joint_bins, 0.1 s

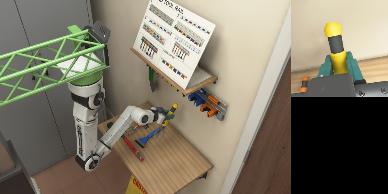R joints -22 -20 11 133 -10 -52 15, 766 -33 261, 89 0 -46, 0 -100 0, 30. Torso joints 595. Base. Camera 54 -841 1375, 41 61 -68, 83 -56 0

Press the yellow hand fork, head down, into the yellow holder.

134 125 117 126 109 145 141 0 128 128 128 128
